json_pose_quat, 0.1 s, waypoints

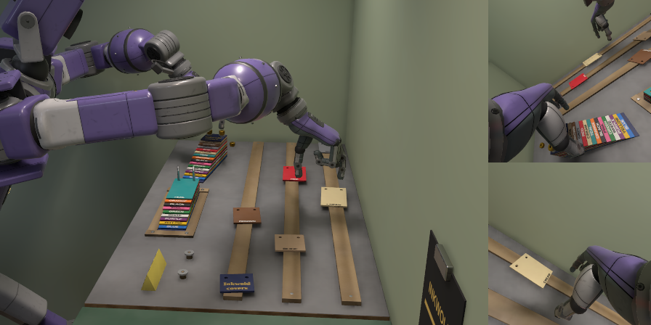R 681 -105 102, 1 0 -100, 95 -33 1, 49, tips 15 3 125, 15 90 126, 6 43 75, -10 40 66. L 485 242 119, 0 -1 -100, -96 28 -1, 49, tips 15 -3 125, 14 -90 126, 6 -43 74, -10 -40 66. Base. Camera 286 -1202 558, 19 92 -35, 98 -21 0
{"right": {"position": [0.681, -0.105, 0.102], "rotation": [0.003, 0.814, 0.581, 0.002], "gripper": 0.049, "thumb": [0.015, 0.003, 0.125], "index": [0.015, 0.090, 0.126], "middle": [0.006, 0.043, 0.075], "ring": [-0.010, 0.040, 0.066]}, "left": {"position": [0.485, 0.242, 0.119], "rotation": [0.000, 0.600, -0.800, 0.004], "gripper": 0.049, "thumb": [0.015, -0.003, 0.125], "index": [0.014, -0.090, 0.126], "middle": [0.006, -0.043, 0.074], "ring": [-0.010, -0.040, 0.066]}, "base": [0.000, 0.000, 0.000]}

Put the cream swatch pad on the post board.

{"right": {"position": [0.714, -0.067, 0.080], "rotation": [0.002, 0.802, 0.598, 0.005], "index": [0.014, 0.091, 0.125], "ring": [-0.010, 0.041, 0.065]}, "left": {"position": [0.499, 0.284, 0.121], "rotation": [-0.003, 0.598, -0.802, 0.008], "thumb": [0.015, -0.002, 0.125], "middle": [0.006, -0.043, 0.073], "ring": [-0.010, -0.040, 0.065]}, "base": [0.000, 0.000, 0.001]}
